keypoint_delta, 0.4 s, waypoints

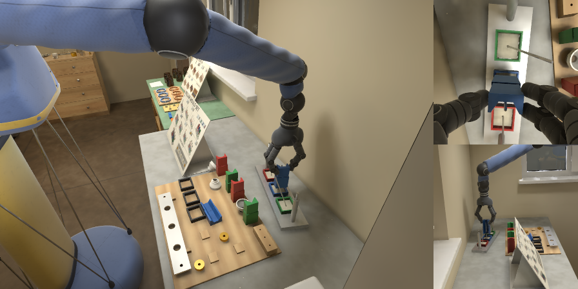R 230 576 717, 0 100 -1, -99 -1 -13, 39, tips 0 -31 176, 15 30 178, -15 30 178. Base. Camera 1471, -2 54 84, 100 4 0

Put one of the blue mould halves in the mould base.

R499511501486499498515500502t500511497i500491498m500491497 B500500500
